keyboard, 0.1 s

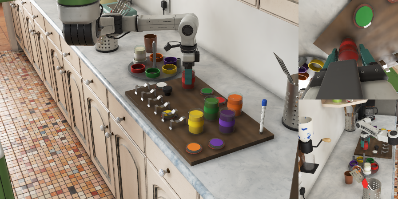R 137 859 1716, 0 100 0, -6 0 -100, 69. Base. Camera 1824, -2 49 87, 100 3 0

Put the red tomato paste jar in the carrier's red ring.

> x40
